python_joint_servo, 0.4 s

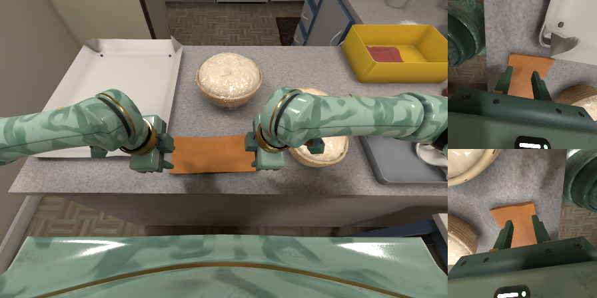R joints 72 33 -85 132 94 -113 41, 346 -80 74, 22 10 -97, -98 -2 -22, 39. L joints 61 47 -74 138 92 -111 31, 341 139 72, 21 -14 -97, 98 2 21, 39. Torso joints 378. Base. Head 0 60. Camera 119 0 498, 50 0 -87, 0 -100 0
right.servo_j([1.250, 0.583, -1.479, 2.307, 1.645, -1.978, 0.715])
right.gripper.move(0.039)
left.servo_j([1.064, 0.824, -1.288, 2.416, 1.599, -1.932, 0.535])
left.gripper.move(0.039)
torso.move(0.378)
base.move(0.000, 0.000, 0.000)
head.move(0.002, 1.049)

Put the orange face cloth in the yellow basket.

right.servo_j([1.346, 0.514, -1.431, 2.036, 1.909, -1.980, 0.539])
right.gripper.move(0.045)
left.servo_j([1.204, 0.732, -1.268, 2.152, 1.902, -1.989, 0.431])
left.gripper.move(0.045)
